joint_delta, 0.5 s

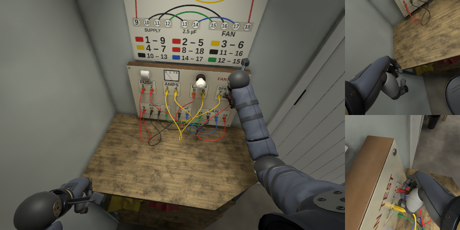R joints 29 27 3 93 3 -102 125, 597 -461 242, 68 10 -73, -39 -79 -47, 0, tips 15 36 105, 18 58 108, 7 45 62, -10 43 56, -22 41 51. L joints -10 4 -6 139 0 -100 0, 357 196 160, -13 6 -99, -99 10 14, 7, tips 17 -31 106, 18 -63 108, 6 -43 74, -10 -41 66, -22 -39 59. Torso joints 815. Base. Head -18 46. Camera 123 -22 728, 67 -22 -71, -31 -95 0

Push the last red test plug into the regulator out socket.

R436550535631594431410507t499496501i500504500m500500502r500500500l500500500 L501500500500500499500501t500500500i500500500m500500500r500500500l500500500 B500500500
